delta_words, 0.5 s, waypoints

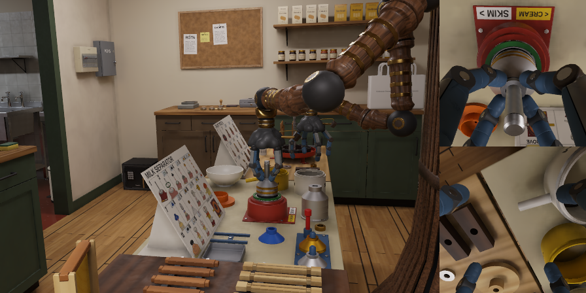R 409 417 1919, 1 100 0, -99 1 -15, 148, tips 0 -84 179, 84 0 179, 0 84 179, -83 0 179. L 161 405 1510, 0 100 0, 55 0 -83, 30, tips 0 26 179, 25 1 179, 0 -24 178, -25 0 178. Base. Camera 1337, -1 19 98, 100 3 0

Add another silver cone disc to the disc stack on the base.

R right 0 tipaway 0 open 1t500500500i500500500m500500500r500500500 L down 1 tipaway 0 open 10t500506500i506500500m500494500r494500500 B500500500
